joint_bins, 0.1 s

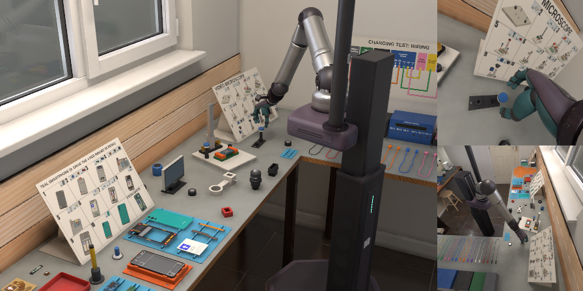R joints 39 61 16 102 7 -16 -28, 546 -202 103, -1 0 -100, 96 -26 -1, 55, tips 15 12 124, 24 82 125, 7 82 125, -10 40 66, -22 39 59. Torso joints 808. Base. Camera -903 1639 1053, 62 -66 -42, -73 -68 -1

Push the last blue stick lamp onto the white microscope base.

127 132 128 126 128 126 128 123 128 133 128 128 123 128 128 123 128 128 128 128 128 128 128 128 128 128 128
